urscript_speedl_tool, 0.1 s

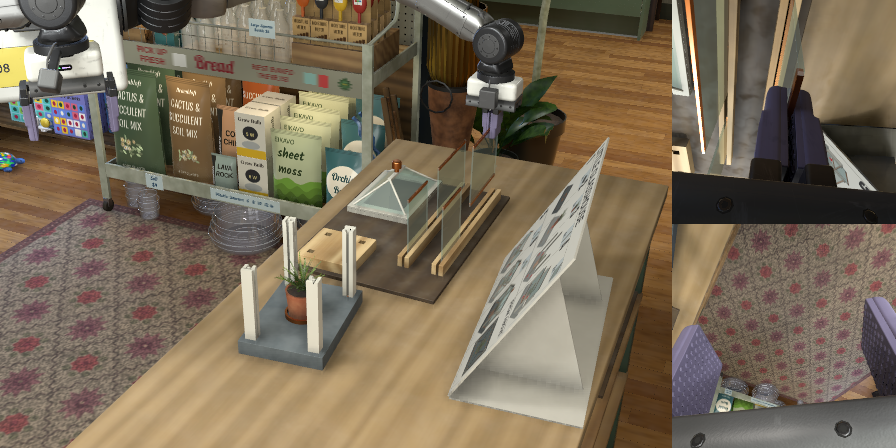R -358 450 1136, 0 100 0, -96 0 -29, 94. L 295 659 1615, 0 100 0, 90 0 -44, 2. Base. Camera 840, 0 47 88, 100 1 0

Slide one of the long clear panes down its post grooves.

speedl(in_tool([0.000, 0.000, 0.000, 0.00, 0.00, 0.00]), a=5) # right
rq_move(0) # right
speedl(in_tool([-0.129, -0.059, -0.203, -0.01, 0.01, -0.02]), a=5) # left
rq_move(255) # left
set_base([0.000, 0.000, 0.00])
